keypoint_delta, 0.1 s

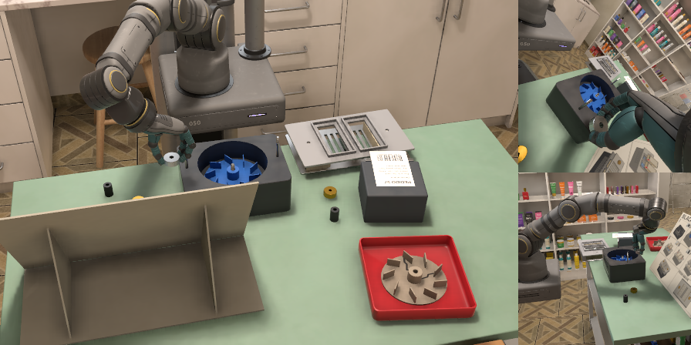R -171 819 1040, 0 100 -1, 93 1 36, 25, tips 13 19 104, 20 56 105, 6 57 105. Base. Camera 1748, 0 64 77, 100 0 0

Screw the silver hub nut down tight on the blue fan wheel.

R561493535520500497479499506t502521494i498490497m499490497 B500500500
